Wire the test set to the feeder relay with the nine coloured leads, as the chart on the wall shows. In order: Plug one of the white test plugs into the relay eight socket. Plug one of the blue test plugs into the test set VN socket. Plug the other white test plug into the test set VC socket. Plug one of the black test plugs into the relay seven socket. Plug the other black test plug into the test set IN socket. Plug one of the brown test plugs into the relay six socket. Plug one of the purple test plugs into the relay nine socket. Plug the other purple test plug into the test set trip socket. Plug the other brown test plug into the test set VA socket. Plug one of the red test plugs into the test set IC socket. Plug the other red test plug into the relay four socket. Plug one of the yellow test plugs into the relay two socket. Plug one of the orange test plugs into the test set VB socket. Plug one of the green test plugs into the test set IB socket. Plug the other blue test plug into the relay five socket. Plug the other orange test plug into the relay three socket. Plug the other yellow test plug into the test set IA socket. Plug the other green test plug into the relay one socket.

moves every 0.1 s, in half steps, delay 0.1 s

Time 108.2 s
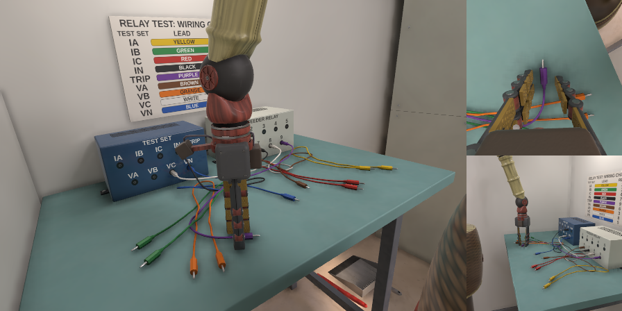C518 R496570353500600500501500400034e532406322

R502502501
hold
hold
hold
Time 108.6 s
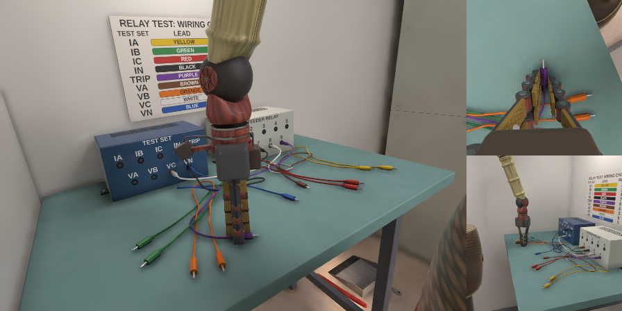C518 R496571353500600500501500400011e532407322

hold
hold
hold
R501476502500498500500
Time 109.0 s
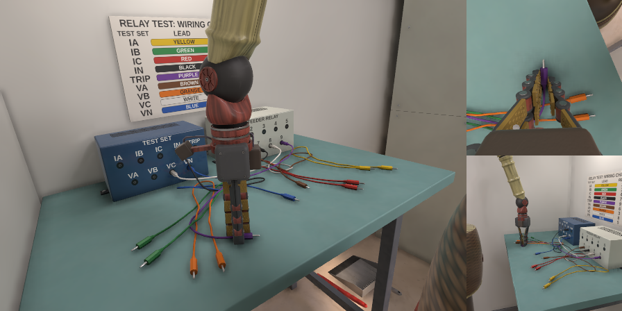C518 R496571353500600500501500400010e532407322

R500452508500494500500
R494426530500474500500
R490418547500452500500
R486424562500436500500
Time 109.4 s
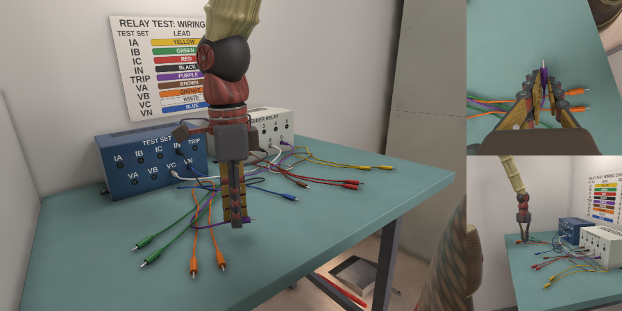C518 R495561356500600500512500401010e536402320

R483440566500428500500
R483452566500424500500
R481456567500424500500
R482458570500424500500
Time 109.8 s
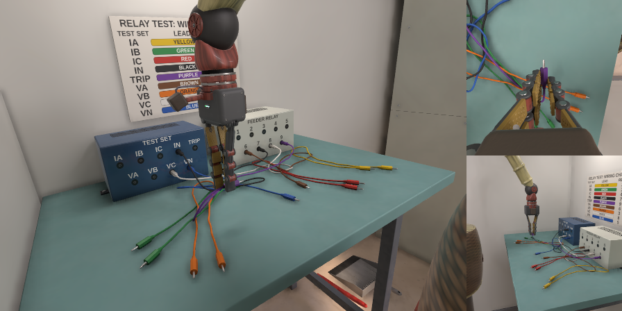C518 R491550370499600500558500419010e539398322

R483464572500424500500
R481466574502422501500
R481470574502422501500
R479474573500424500500
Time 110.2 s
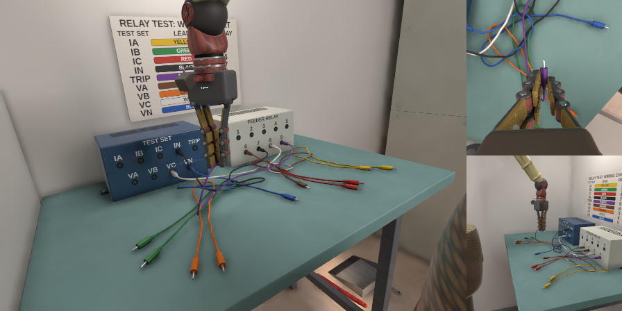C518 R487543384500600500591500459010e539400327

R478480577500424500500
R478486577502424501500
R476490578502424501500
R473498580501424502500
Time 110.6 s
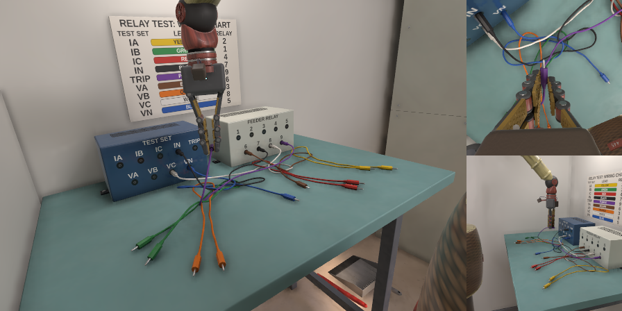C518 R483540400500600499599500510010e536404335

R470508583499428502500
R472526575500448500500
R475534566502468501500
R483532543
